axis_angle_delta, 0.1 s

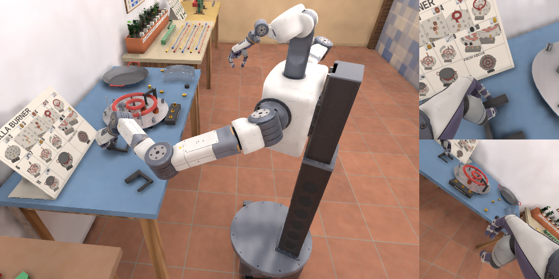R 421 -410 219, 0 0 -100, 94 34 0, 34, tips 15 22 124, 24 71 125, 6 71 125, -10 40 66, -22 40 60. L 757 274 32, 15 -27 -95, -86 -50 0, 6, tips 14 -32 124, 16 -61 125, 7 -44 64, -10 -42 57, -22 -41 51. Base. Camera -90 903 819, 36 -69 -63, -89 -46 -1

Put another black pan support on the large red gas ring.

right position: 0.0 0.0 0.0; gripper: 3.4; thumb: 0.0 0.0 0.0; index: 0.0 0.1 0.0; middle: 0.0 0.1 0.0; little: 0.0 0.0 0.0
left position: -0.2 -0.1 0.7; rotation: 0.82 0.50 -0.28 6.8; gripper: 0.0; thumb: 0.3 -2.6 -1.0; index: 0.5 2.5 -1.1; middle: 0.0 -0.1 -0.1; ring: 0.0 -0.1 -0.1; little: 0.0 -0.1 0.0
